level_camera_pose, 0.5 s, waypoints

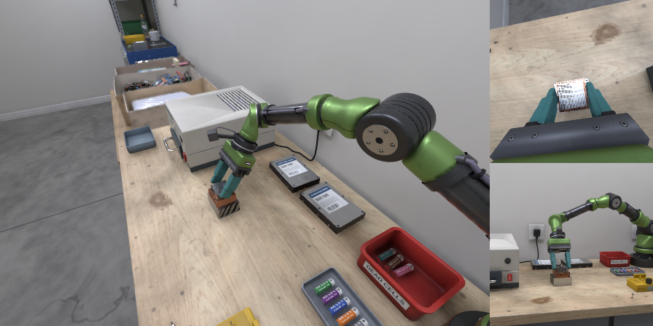R -79 438 463, -48 83 -26, -48 0 88, 55. Camera 516, -2 61 79, 100 3 0
R480609366452583474452500588055

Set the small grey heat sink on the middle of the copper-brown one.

R481604366451583474452500588094
